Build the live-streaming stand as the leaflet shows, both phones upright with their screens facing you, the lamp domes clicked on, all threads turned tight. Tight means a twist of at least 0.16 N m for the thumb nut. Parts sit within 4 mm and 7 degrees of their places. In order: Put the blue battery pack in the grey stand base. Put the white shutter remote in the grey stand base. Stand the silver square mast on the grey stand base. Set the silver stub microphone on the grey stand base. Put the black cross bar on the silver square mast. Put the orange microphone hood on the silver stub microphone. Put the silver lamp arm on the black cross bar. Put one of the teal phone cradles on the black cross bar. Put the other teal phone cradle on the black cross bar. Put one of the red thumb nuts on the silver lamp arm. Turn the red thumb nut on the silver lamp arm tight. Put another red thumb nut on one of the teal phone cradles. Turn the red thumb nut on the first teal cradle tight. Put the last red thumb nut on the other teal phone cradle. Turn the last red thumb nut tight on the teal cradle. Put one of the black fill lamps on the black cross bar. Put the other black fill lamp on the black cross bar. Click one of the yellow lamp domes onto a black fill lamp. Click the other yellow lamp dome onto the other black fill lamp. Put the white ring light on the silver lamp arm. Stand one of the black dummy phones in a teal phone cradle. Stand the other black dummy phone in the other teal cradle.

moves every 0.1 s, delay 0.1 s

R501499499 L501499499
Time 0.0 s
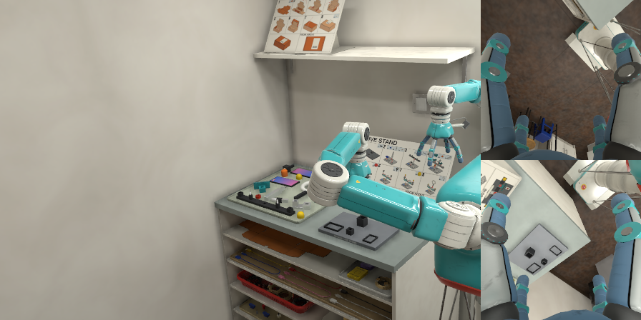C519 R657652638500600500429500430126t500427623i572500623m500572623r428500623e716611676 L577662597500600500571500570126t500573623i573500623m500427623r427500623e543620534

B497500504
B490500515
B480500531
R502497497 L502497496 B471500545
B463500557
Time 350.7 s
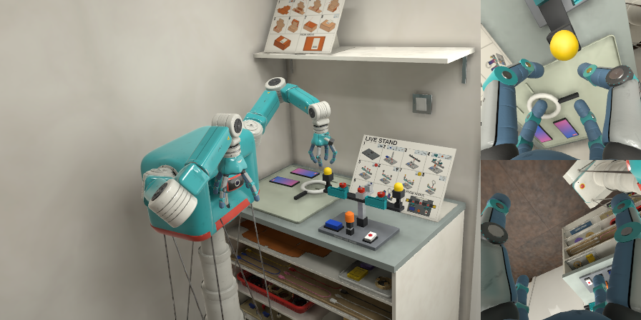C519 R480639571500600500554500584126t500427623i572500623m500572623r428500623e444616518 L566673712502600499454500411053t500534623i534500623m500467623r467500623e527605773

L495535548500488501500
L497540545500488500500
L497542544501488500500
L496542542500488500500
L496542541500489500500
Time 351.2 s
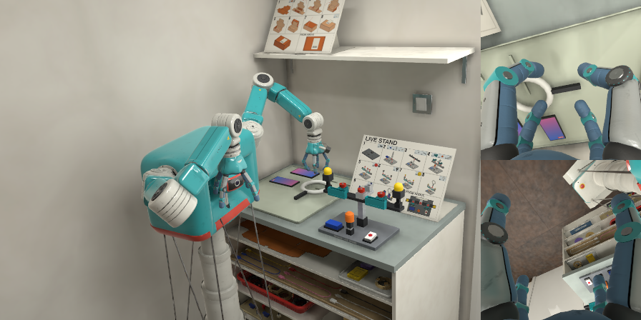C519 R480639571500600500554500584126t500427623i572500623m500572623r428500623e444616518 L563693738501600499476499403053t500534623i533500623m500467623r467500623e514600776

L494542542500490501500
L492541542500491501500
L491538540500491500500
L491533535501493500500
L492526525501496500500
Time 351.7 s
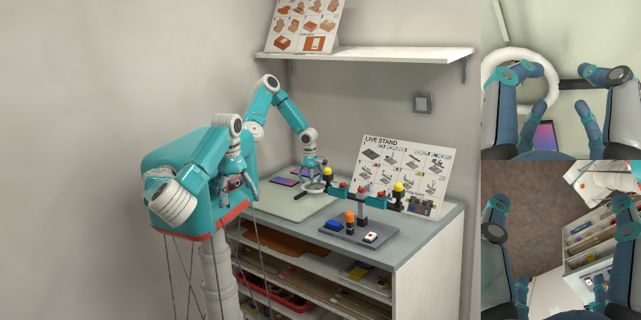C519 R480639571500600500554500584126t500427623i572500623m500572623r428500623e444616518 L560716760500600498495498400053t500534623i533500624m500467623r466500623e519603775

L494519515500498500500
L497510508
hold
L500499500
hold
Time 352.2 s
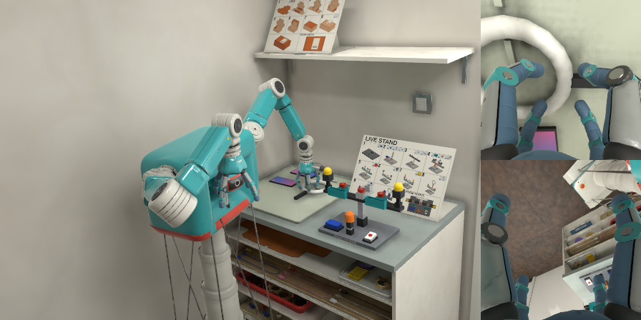C519 R480639571500600500554500584126t500427623i572500623m500572623r428500623e444616518 L557725768500600499499499400053t500534623i533500624m500467623r466500623e524607775

hold
hold
hold
L500499499
hold
hold
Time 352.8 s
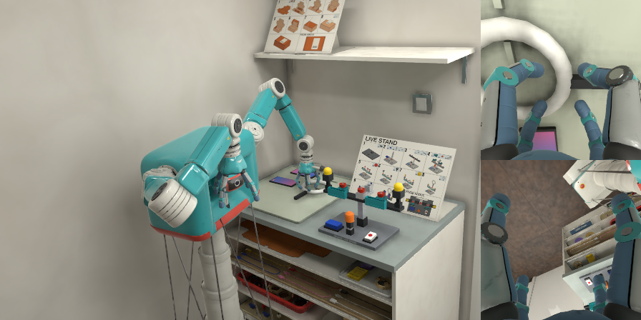C519 R480639571500600500554500584126t500427623i572500623m500572623r428500623e444616518 L557725767500600499499499400053t500534623i533500624m500467623r466500623e524607775

hold
L499501501
L499503501
L499508501
L499512500
L500511500
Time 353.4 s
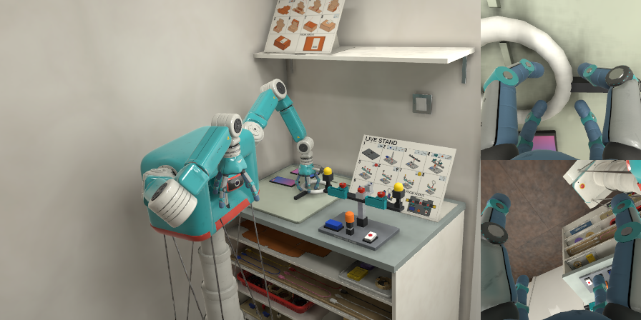C519 R480639571500600500554500584126t500427623i572500623m500572623r428500623e444616518 L557728768500600499499499400053t500534623i533500624m500467623r466500623e526608775

L500507500
hold
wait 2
Lt500494499i494500499m500504500r505500500
hold
Lt500494500i494500500r505500500
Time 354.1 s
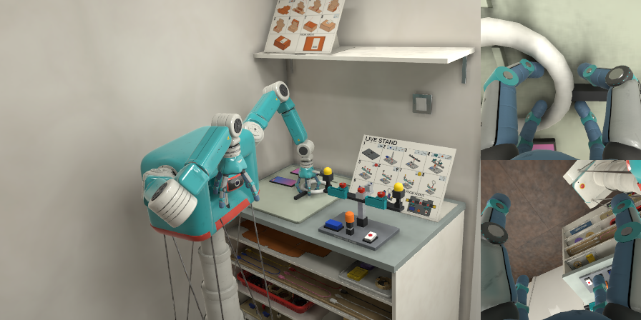C519 R480639571500600500554500584126t500427623i572500623m500572623r428500623e444616518 L557731767500600499499499400052t500532623i532500623m500467623r467500623e528611775

Lt500496500i496500500m500504500r505500500
Lt500496500i496500500m500504500r505500500
Lt500495500i495500500r505500500
Li495500500m500504500r505500500
Lt500501500i495500500m500504501r505500500
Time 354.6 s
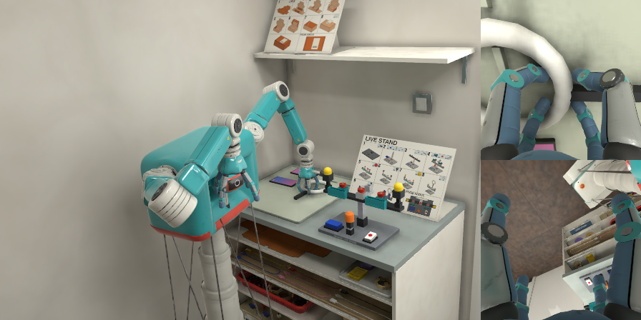C519 R480639571500600500554500584126t500427623i572500623m500572623r428500623e444616518 L557731767500600499499499400038t500525623i525500623m500473623r475500623e528611775

Li494500500r500500499
Li494500499m500504500r500500499
Li493500500m500506500
Li493500499m500506500
Li493500499m500506500
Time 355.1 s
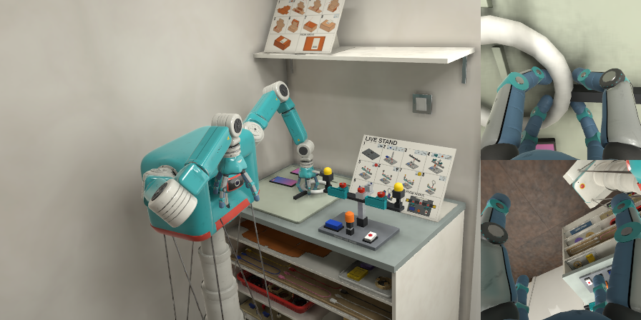C519 R480639571500600500554500584126t500427623i572500623m500572623r428500623e444616518 L557731767500600499499499400034t500526623i521500624m500478623r475500623e528611775

Li492500499m500500499r500500501
Li497500499m500503499r501500500
Lt500487495i481500489m500520490r518500492
Lt500475487i467500475m500535477r534500479
Lt500468479i459500462m500540464r542500467
L500497501i461500465m500538467r541500469
